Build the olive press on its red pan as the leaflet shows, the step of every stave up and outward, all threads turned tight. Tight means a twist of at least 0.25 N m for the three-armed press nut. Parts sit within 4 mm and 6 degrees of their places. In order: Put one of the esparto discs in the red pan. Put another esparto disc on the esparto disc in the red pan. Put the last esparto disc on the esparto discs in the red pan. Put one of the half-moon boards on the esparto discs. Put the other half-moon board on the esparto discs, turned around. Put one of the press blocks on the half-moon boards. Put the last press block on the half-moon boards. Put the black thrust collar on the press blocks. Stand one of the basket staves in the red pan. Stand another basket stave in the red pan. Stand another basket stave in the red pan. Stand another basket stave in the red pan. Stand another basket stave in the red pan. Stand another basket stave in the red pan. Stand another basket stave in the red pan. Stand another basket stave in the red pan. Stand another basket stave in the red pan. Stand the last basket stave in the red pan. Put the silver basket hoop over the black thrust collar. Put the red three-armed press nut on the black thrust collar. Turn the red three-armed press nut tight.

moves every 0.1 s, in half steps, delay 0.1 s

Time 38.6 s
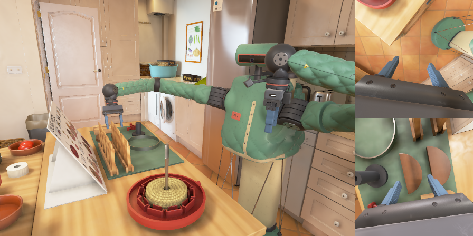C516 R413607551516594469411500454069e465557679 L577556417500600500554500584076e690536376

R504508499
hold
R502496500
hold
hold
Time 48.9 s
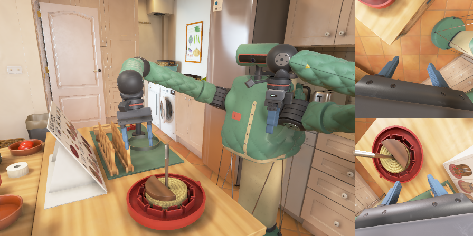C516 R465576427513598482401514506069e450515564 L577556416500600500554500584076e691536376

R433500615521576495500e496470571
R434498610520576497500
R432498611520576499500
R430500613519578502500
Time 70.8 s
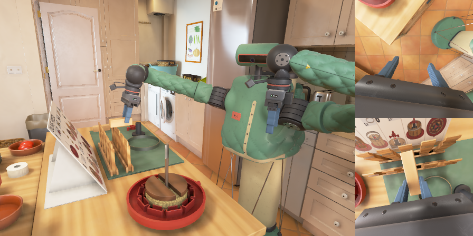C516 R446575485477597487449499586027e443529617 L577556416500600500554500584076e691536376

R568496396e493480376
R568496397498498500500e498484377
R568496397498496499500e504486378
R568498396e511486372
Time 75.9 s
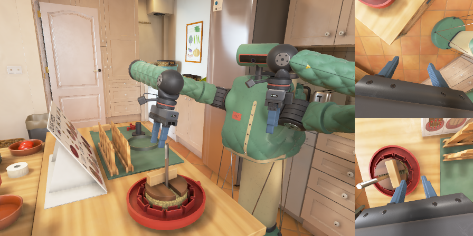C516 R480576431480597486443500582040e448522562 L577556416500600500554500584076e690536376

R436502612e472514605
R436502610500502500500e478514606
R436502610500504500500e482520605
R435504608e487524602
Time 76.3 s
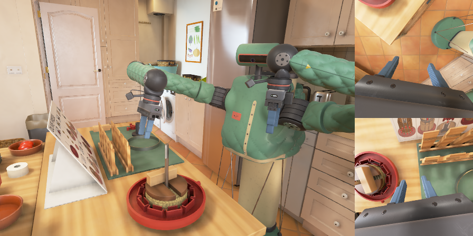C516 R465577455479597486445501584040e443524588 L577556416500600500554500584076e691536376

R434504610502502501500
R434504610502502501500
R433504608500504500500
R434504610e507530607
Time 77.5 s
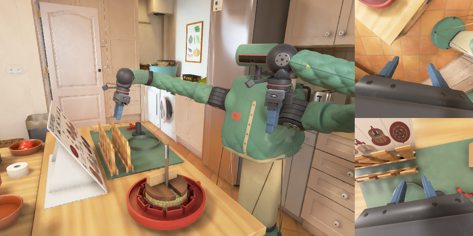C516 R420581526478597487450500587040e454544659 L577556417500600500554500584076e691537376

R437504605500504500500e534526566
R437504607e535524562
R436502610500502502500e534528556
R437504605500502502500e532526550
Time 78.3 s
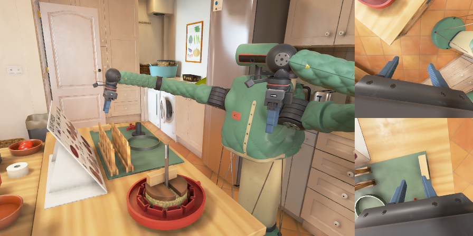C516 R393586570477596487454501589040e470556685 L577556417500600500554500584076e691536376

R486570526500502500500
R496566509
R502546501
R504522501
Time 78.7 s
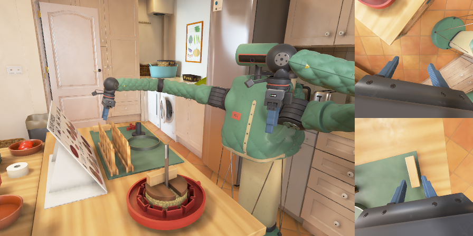C516 R389602575477597488454501589040e471559687 L577556417500600500554500584076e691536376

R504506499500500502500
hold
R502496500
hold
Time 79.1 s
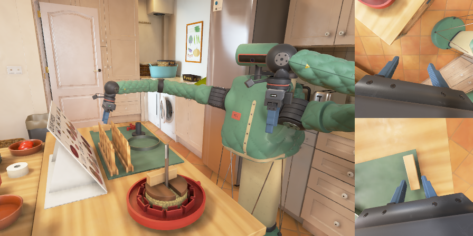C516 R389604575477596488454500589040e472559688 L577556417500600500554500584076e691536376

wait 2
R503496497
R505494495
hold
R504496499
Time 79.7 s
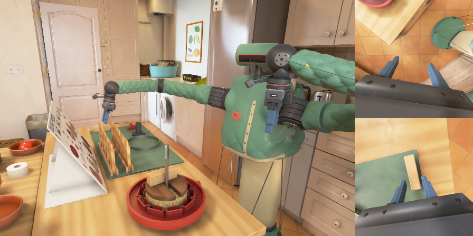C516 R390604575477596488454500589040e471559687 L577556417500600500554500584076e691536376

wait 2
R504500499
R504504499
R504514501
R504524501502500500500
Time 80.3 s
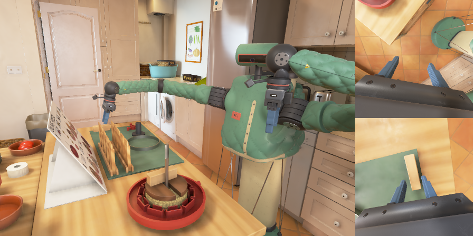C516 R390605575477596488454500589040e472560688 L577556417500600500554500584076e691536376

R502528501
R502526500
R502518500
R504510501
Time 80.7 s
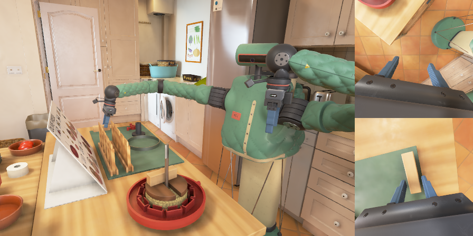C516 R390612575477597489454500589040e471561687 L577556417500600500554500584076e691536376

hold
hold
hold
R501496498500500500460
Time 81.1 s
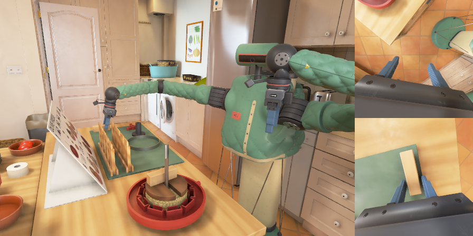C516 R390613575477597489454500589040e472561688 L577556417500600500554500584076e691536376

hold
hold
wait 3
R502488501
R502476501
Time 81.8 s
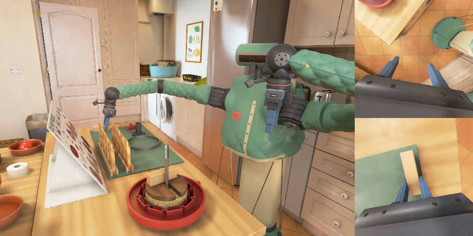C516 R390613575477597489454500589027e471561687 L577556417500600500554500584076e691536376

R504450499
R505424497
R509406487e485478481
R516400474e479468474
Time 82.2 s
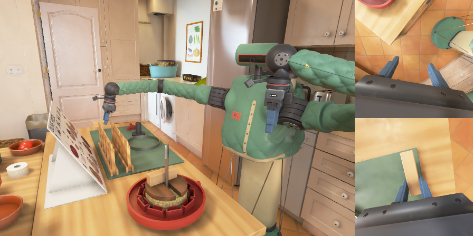C516 R390601574477597488454500589027e471558686 L577556417500600500554500584076e691537376

R532416451
R547436429500498500500
R559452410
R566462398500498500500
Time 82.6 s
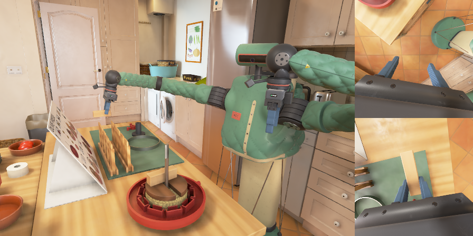C516 R398584562477597488454500589027e465552679 L577556417500600500554500584076e691536376

R568468396e455464431
R568466396500498500500e455460424
R568464396500496500500e456460418
R568468396e460458417
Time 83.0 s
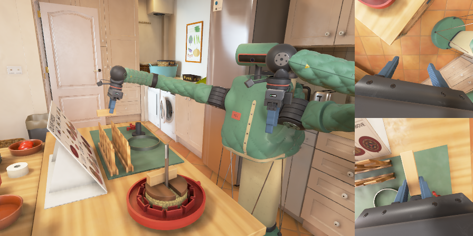C516 R412578539477597489452499588027e456544664 L577556417500600500554500584076e691536376

R569466393498498499500e460458409
R567466394498498500500e462458402
R568468396500496500500e466458399
R566468398e469462396
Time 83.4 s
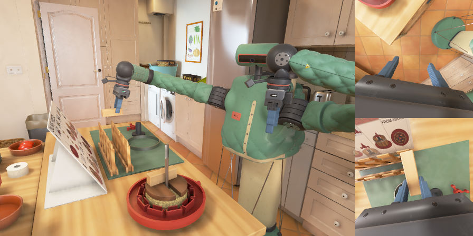C516 R427571515477597488451499587027e449534644 L577556417500600500554500584076e691537376

R568466396e474458391
R568466396498498500500e480458388
R568468396498496500500e483466385
R566468398e489466383
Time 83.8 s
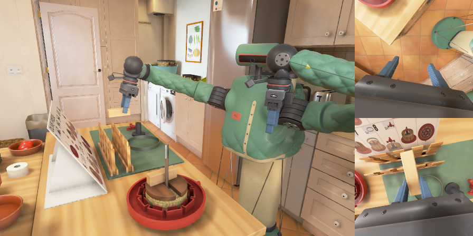C516 R442564492477597488449499586027e444525621 L577556416500600500554500584076e691536376

R564468398500498500500e495464382
R566466398500496500500e500466381
R565468400e507470383
R566468398498498500500e513472380
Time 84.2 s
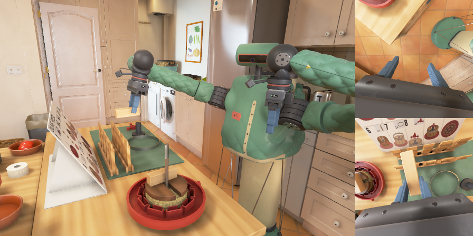C516 R457558468478597488447499585027e445516596 L577556416500600500554500584076e691537376

R566466396498498500500e518472378
R565466400498498500500e523474381
R565466400498498500500e530476382
R566468398498498500500
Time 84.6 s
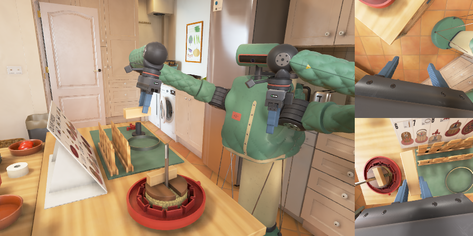C516 R472551445478597487446499584027e451509570 L577556416500600500554500584076e691536376

R565468400498496500500
R566468398
R565468400
R565470400500498500500
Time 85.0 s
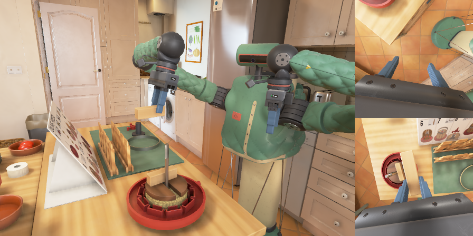C516 R486545421479597486445499583027e461504546 L577556416500600500554500584076e691536376

R559482410
R550502424498498500500e547506413
R535538447e530520435
R521570468498498500500
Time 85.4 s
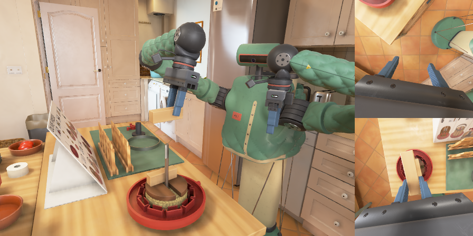C516 R499544402479597487444499583027e471504529 L578556416500600500554500584076e690536376

R507598488
R502614500
R501622504
R503620503
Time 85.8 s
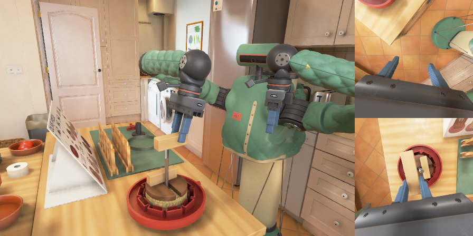C516 R500567399479597486443499582027e467515525 L577556416500600500554500584076e690536376

R503600503
R501580504
R501552504
R501522504
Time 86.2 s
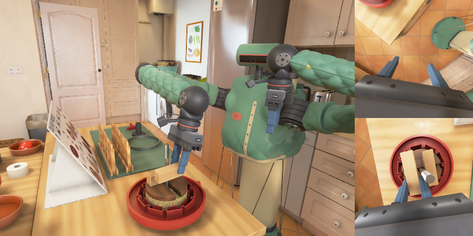C516 R501589399479597486443499582027e465524524 L577556416500600500554500584076e690536376

R501506504
hold
hold
hold
hold
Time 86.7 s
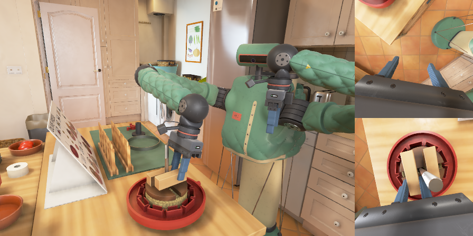C516 R501591399479597486443499582027e465525524 L577556416500600500554500584076e690536376

R499498504
R497498507
hold
hold
R501496504
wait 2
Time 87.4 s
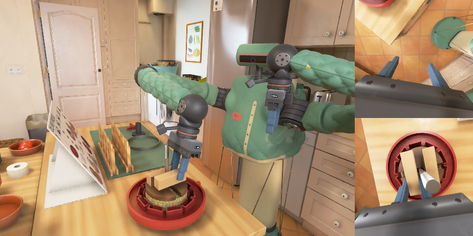C516 R500591399479597486443499582027e464525524 L577556416500600500554500584076e690536376

R501500504
R501504504499500502500
R500510502
R500512502499498502500
R501512504
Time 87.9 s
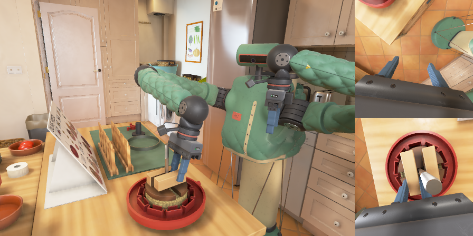C516 R500593399478596485443499582027e464526524 L577556416500600500554500584076e690536376

R501506504
R501502504
hold
hold
R501502504500500500516
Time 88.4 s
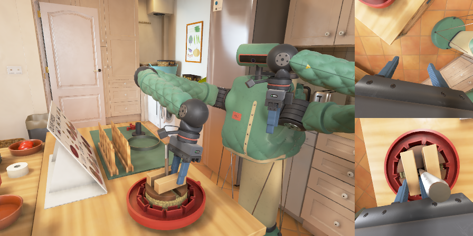C516 R500594399478596485442499582027e464527524 L577556416500600500554500584076e690536376

hold
R500500502
R500492502
R501474504
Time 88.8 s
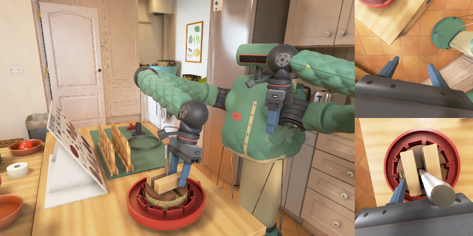C516 R500595399478596485442499582043e464527524 L577556416500600500554500584076e690536376

R501452506
R500424508e512470499
R497410515e510462508
R490414535500500498500
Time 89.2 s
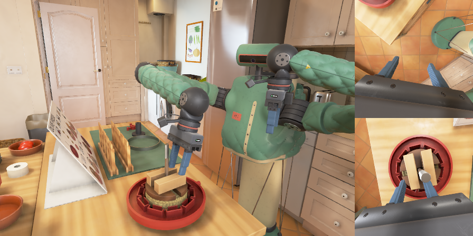C516 R500580401477596485442499582043e465519527 L577556416500600500554500584076e690536376

R479434560501500498500
R469464587503500497500
R462488610503498495500
R457504623503498495500
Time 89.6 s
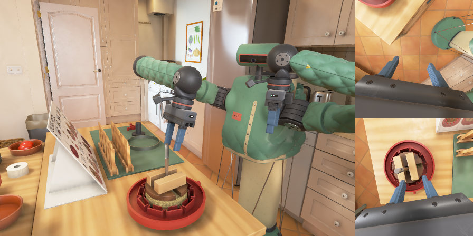C516 R494572418480597486442500581043e457515544 L577556416500600500554500584076e690536376

R458508627505500495500
R460508627505500495500e459516606
R460510625505500495500e464518609
R458510625505500495500e469524610
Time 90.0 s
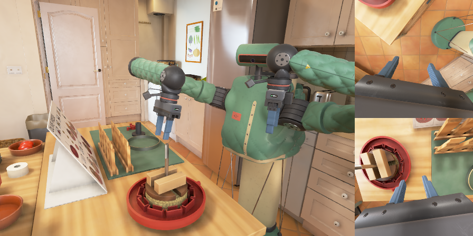C516 R485574445483598488441500581043e447518570 L577556416500600500554500584076e691536376

R456510628504498493500e474526615
R458508625504498493500
R458508627505500495500
R459510629505500495500
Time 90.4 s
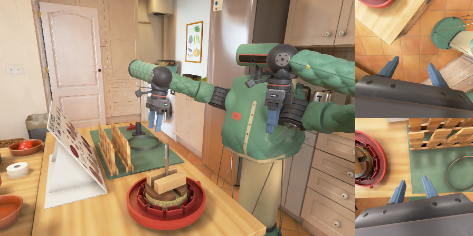C516 R475576473488599491441500581043e443523598 L577556416500600500554500584076e691536376

R460510625505498495500e499532617
R456510628507498494500e506532622
R456508628505500495500e513536624
R460510625505500495500e519538617
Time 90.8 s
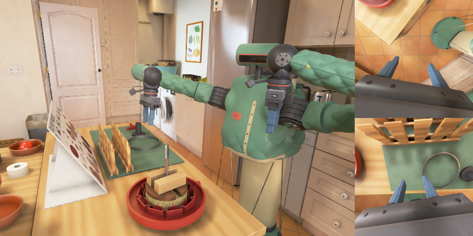C516 R465579500492599493440500580043e444530627 L577556416500600500554500584076e691536376

R458510627505500495500e526542617
R458510625505498495500e531546614
R456510628505498495500e539544612
R458510627505500495500e545546611
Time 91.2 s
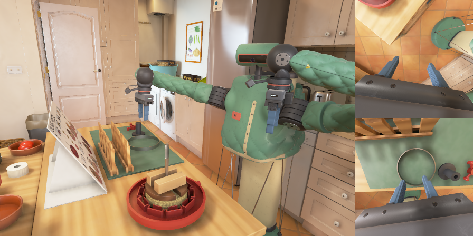C516 R455581528496600496439500579043e452540655 L577556416500600500554500584076e691536376

R459510623505500495500e548542598
R464520609505498495500
R469530594
R477542567503500497500
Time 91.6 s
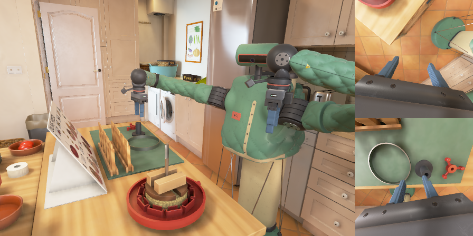C516 R447586552499600499438501579043e463550676 L577556417500600500554500584076e691537376

R487546540
R494538520
R501522506
hold
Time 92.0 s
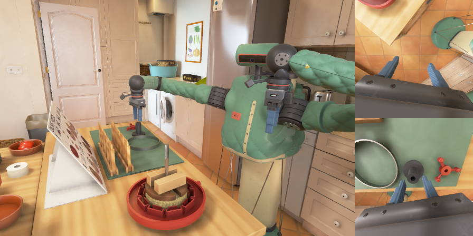C516 R445595557500600500439500579043e466554681 L577556417500600500554500584076e691536376

hold
R502496500
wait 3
R504498499
R503498497
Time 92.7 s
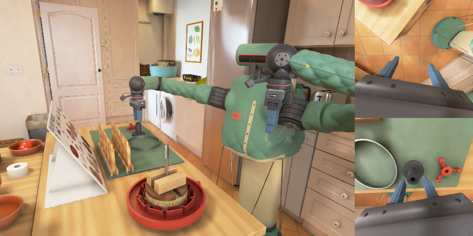C516 R445595557500600500439500579043e466554681 L577556417500600500554500584076e691536376

hold
hold
hold
R502500501
R504506501
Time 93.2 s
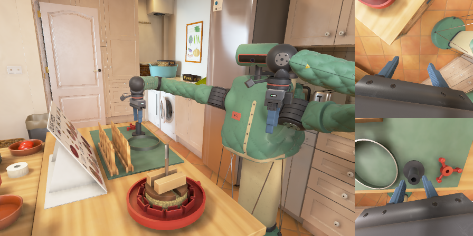C516 R445595557500600500439500579043e466554681 L577556417500600500554500584076e691536376

R504518501
R502528501
R502534501
R502532501
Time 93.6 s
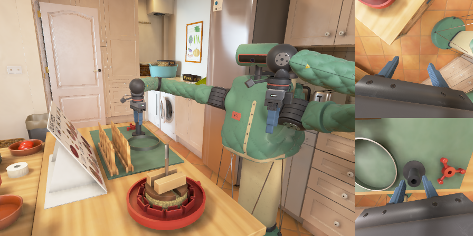C516 R445601557500600500439500579043e466556681 L577556417500600500554500584076e691536376

R502522500
R502510501
R502504501
hold
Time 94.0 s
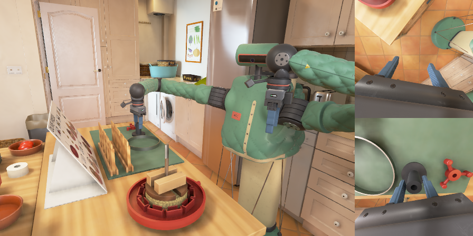C516 R445605557500600500439500579043e467557681 L577556417500600500554500584076e691536376

hold
hold
R502496500500500500460
R502496500500500500460
R502496501500500500460
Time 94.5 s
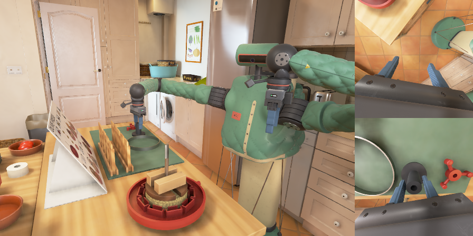C516 R445605557500600500439500579033e466557681 L577556417500600500554500584076e691536376

R502498501500500500467
hold
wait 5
R502490500
R502478500
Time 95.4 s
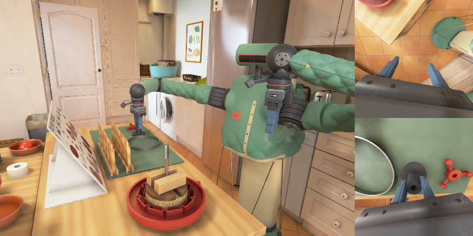C516 R445605557500600500439500579033e466557681 L577556417500600500554500584076e691536376

R502448501e493484489
R502422500e493472487
R505402488
R510396475
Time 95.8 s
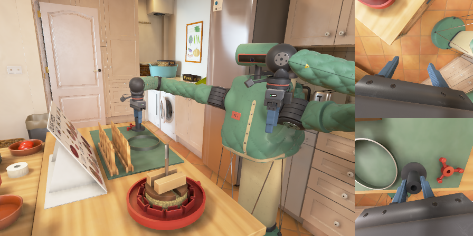C516 R446591556500600500439500579033e466553680 L577556417500600500554500584076e691537376

R519410448
R525430422
R530450402e446448404
R536462391500502502500e447444391
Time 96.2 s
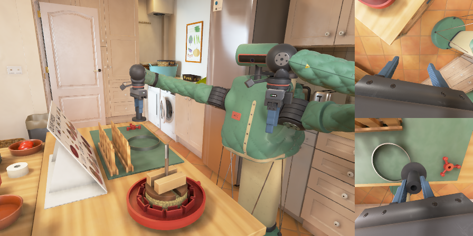C516 R450577541500600500439500579033e457543665 L577556417500600500554500584076e691536376

R539464386e450446384
R538464384e455450379
R537466386e463452379
R537466386498502500500e468458376
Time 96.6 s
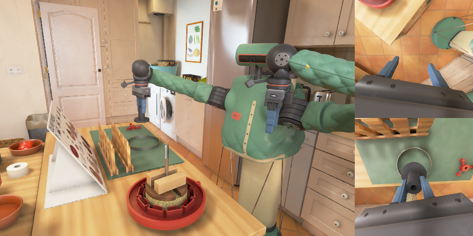C516 R458570515500600500439500580033e448531639 L577556416500600500554500584076e691536376

R537466386e476458374
R537466386e482462371
R537466386e488464371
R535466387500502500500e494468370
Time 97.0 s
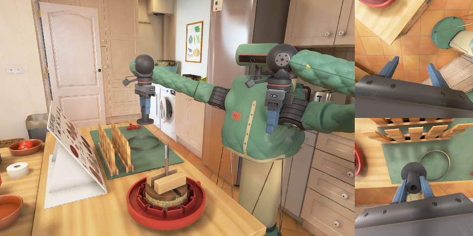C516 R466564489500600500440500580033e444522613 L577556416500600500554500584076e691536376

R535466387e502468370
R536466384e508470371
R535466387e513476374
R534466391e518480377
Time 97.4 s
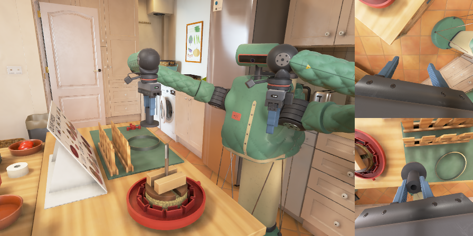C516 R474558463500600501441500581031e446515586 L577556416500600500554500584076e691536376

R535466389498502500500e526480375
R535466387e532482375
R533466389e536488376
R533464389e542490375
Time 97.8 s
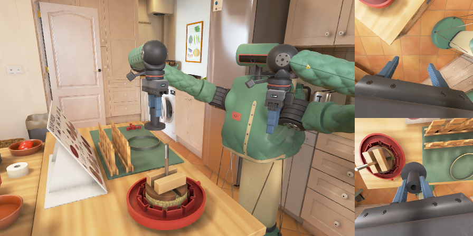C516 R483552437500600500442500581031e453510560 L577556416500600500554500584076e691536376

R532466392498502500500e549492379
R533468389e557494377
R531476398
R528484409
